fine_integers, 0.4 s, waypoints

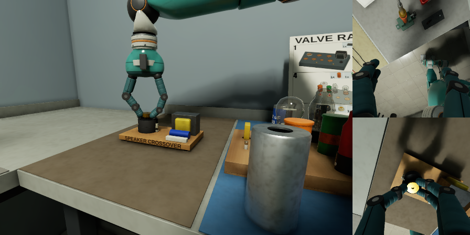R 566 -234 65, 1 1 -100, -50 -87 -1, 15, tips 0 -15 145, 12 17 146, -12 17 146. L 343 360 293, 0 0 -100, 0 -100 0, 126, tips 0 75 145, 12 -74 147, -12 -74 147. Base. Head -34 12. Camera 168 -53 143, 81 -55 -21, -57 -82 0
56622,-23430,6508,-30233,8067,-50,1529,0,-1542,14454,1151,1690,14630,-1151,1704,14632,34256,36021,29344,-31407,-28,-17,12610,0,7514,14545,1152,-7406,14654,-1151,-7406,14654,0,0,0,-6006,2098

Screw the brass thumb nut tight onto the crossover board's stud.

56622,-23430,6708,-30040,8804,-57,54,0,-691,14101,1152,995,14416,-1152,813,14328,34230,36041,29343,-31411,-21,-15,12610,0,7514,14545,1151,-7406,14654,-1151,-7406,14654,-8,-3,1,-5998,2097
